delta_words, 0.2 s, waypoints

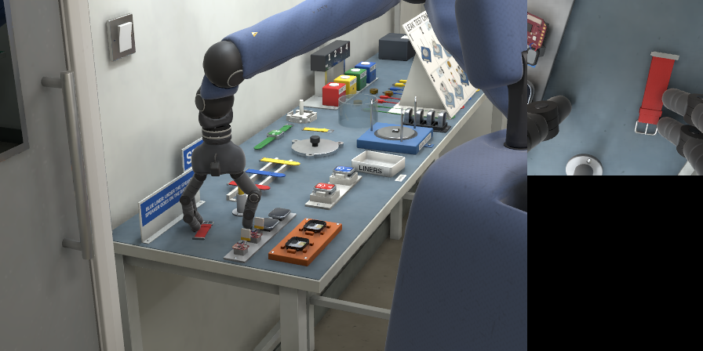R -114 746 1699, 0 100 0, -100 0 9, 85, tips 0 -54 177, 15 54 178, -15 54 178. Base. Camera 768, -1 36 93, 100 3 0

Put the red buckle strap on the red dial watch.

R right 1 down 1 away 1 tipaway 0 close 1t500500500i500498500m500499500 B500500500
